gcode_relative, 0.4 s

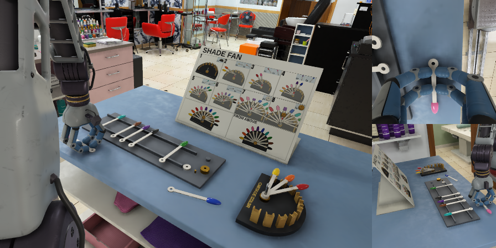R 637 351 2, 0 0 -100, -100 8 0, 3, tips 18 -10 130, 18 10 131, -18 10 131, -18 -10 131. Base. Camera 267 -215 437, 76 45 -48, 54 -84 6

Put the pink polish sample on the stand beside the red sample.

G91 G1 X1.5 Y-7.6 Z42.5 A0.1 B0.5 C-2.0 S0.0
M100 (thumb) 0.0 2.1 -2.0
M100 (index) 0.0 -4.0 -3.0
M100 (middle) 0.0 -4.0 -3.0
M100 (ring) 0.0 4.0 -3.5
